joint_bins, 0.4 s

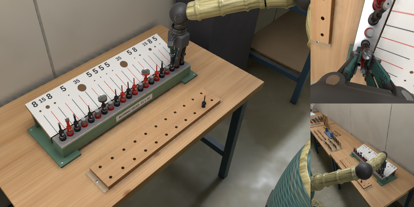R joints 135 51 31 91 -63 -71 -55, 773 -488 115, 0 0 -100, 97 -25 0, 13. Torso joints 524. Base. Camera 220 600 1043, 37 -61 -70, -85 -53 0

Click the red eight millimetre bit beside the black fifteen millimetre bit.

129 128 127 128 127 127 128 69 128 128 128 128
